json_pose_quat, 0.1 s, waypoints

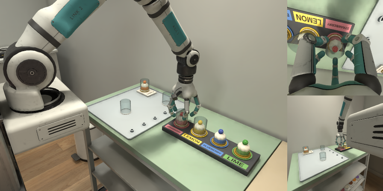R 602 -70 85, 0 0 -100, 56 83 0, 65, tips 0 -40 146, 38 -12 147, 24 32 147, -24 33 147, -38 -12 146. Base. Camera -27 -618 581, 54 71 -45, 80 -60 0
{"arm": {"position": [0.602, -0.070, 0.085], "rotation": [0.000, 0.292, 0.956, 0.001], "gripper": 0.065, "thumb": [0.000, -0.040, 0.146], "index": [0.038, -0.012, 0.147], "middle": [0.024, 0.032, 0.147], "ring": [-0.024, 0.033, 0.147], "little": [-0.038, -0.012, 0.146]}, "base": [0.000, 0.000, 0.000]}

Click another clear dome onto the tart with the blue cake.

{"arm": {"position": [0.602, -0.070, 0.109], "rotation": [0.000, 0.297, 0.955, 0.001], "gripper": 0.064, "thumb": [0.000, -0.041, 0.146], "middle": [0.024, 0.032, 0.146], "little": [-0.039, -0.012, 0.147]}}
